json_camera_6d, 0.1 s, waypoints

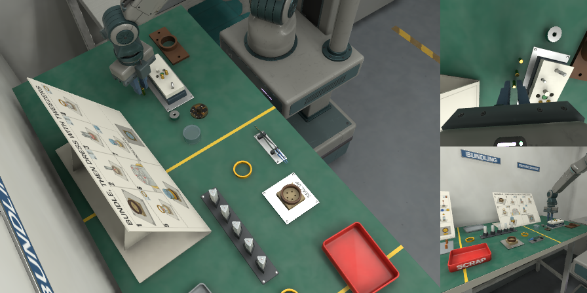R -213 -161 1200, 5 50 87, 62 -69 36, 14. Camera 980, -5 -50 -86
{"arm": {"position": [-0.213, -0.161, 1.200], "rotation": [-0.781, -0.522, 0.342, 0.622, -0.693, 0.364], "gripper": 0.014}}

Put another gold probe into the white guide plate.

{"arm": {"position": [-0.213, -0.159, 1.204], "rotation": [-0.782, -0.522, 0.341, 0.622, -0.693, 0.365], "gripper": 0.015}}
